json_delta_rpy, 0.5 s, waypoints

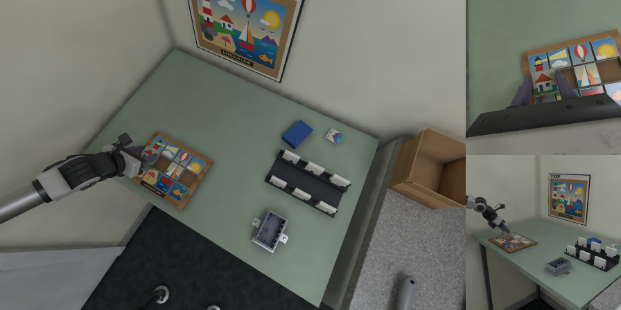R 715 185 909, 61 -12 -79, -20 -98 0, 47. Base. Camera 553 -167 1561, 34 12 -93, 31 -95 -1

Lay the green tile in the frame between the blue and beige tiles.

{"arm": {"position": {"x": -9.8, "y": -41.0, "z": -16.0}, "rotation": {"roll": -0.4, "pitch": -0.2, "yaw": 0.2}, "grip": 0.32}, "base": {"forward": 0.4, "left": -0.2, "turn_left": 0.0}}
